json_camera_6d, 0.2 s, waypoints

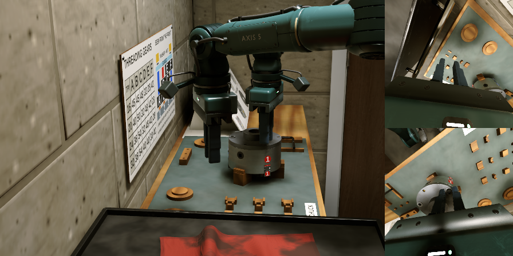R 168 20 1198, 3 95 30, -41 29 -86, 18. L 37 48 982, 3 96 29, -20 -28 94, 21. Base. Camera 505, -3 -95 -30
{"right": {"position": [0.168, 0.020, 1.198], "rotation": [0.910, 0.101, -0.403, -0.414, 0.289, -0.863], "gripper": 0.018}, "left": {"position": [0.037, 0.048, 0.982], "rotation": [-0.979, 0.084, -0.183, -0.200, -0.280, 0.939], "gripper": 0.021}, "base": [0.000, 0.000, 0.000]}

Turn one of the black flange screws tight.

{"right": {"position": [0.168, 0.021, 1.198], "rotation": [0.996, -0.055, 0.075, 0.088, 0.295, -0.951], "gripper": 0.018}, "left": {"position": [0.037, 0.048, 0.982], "rotation": [-0.979, 0.084, -0.184, -0.200, -0.280, 0.939], "gripper": 0.021}, "base": [0.000, 0.000, 0.000]}
